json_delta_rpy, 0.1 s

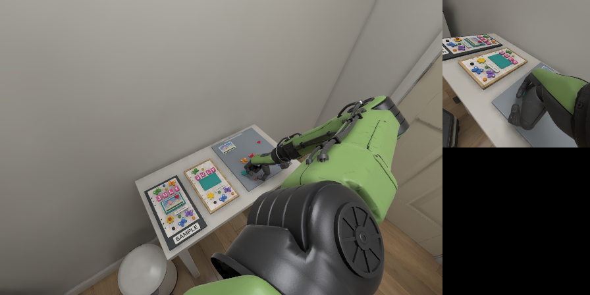R 265 -497 28, -7 30 -95, 100 9 -4, 8, tips 18 31 106, 18 63 108, 6 43 74, -10 40 66. Base. Head -51 48. Camera 99 -62 718, 42 -52 -75, -78 -63 0

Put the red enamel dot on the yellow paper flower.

{"arm": {"position": {"x": -3.3, "y": -3.3, "z": -3.0}, "rotation": {"roll": -0.8, "pitch": -0.3, "yaw": -0.7}}}
